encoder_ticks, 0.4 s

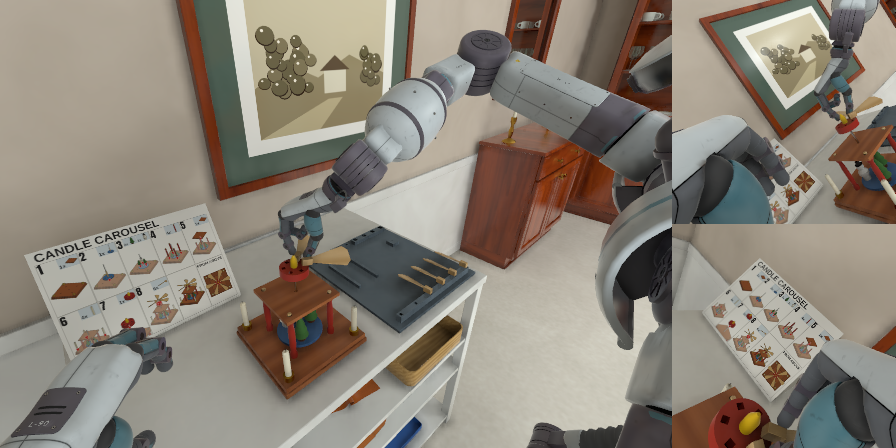R joints 140 10 -114 105 62 -59 93, 702 202 254, 10 2 -99, 95 28 10, 6, tips 21 39 153, 24 77 155, 9 54 92. L joints 28 50 43 99 104 -89 -46, 560 599 295, 37 -35 -86, -61 60 -51, 62, tips 22 -17 153, 30 -99 154, 6 -99 154. Torso joints 449. Camera 224 640 664, 56 -68 -47, -77 -63 -2
3645,2158,747,3241,2749,1374,3101,6,21,39,153,24,77,155,9,54,92,2372,2619,2535,3171,3228,1039,1524,62,22,-17,153,30,-99,154,6,-99,154,449

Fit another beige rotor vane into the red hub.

3649,2106,758,3229,2793,1218,3261,6,22,39,153,23,77,155,9,54,92,2372,2619,2535,3171,3228,1039,1524,62,22,-17,153,30,-100,155,6,-99,155,449
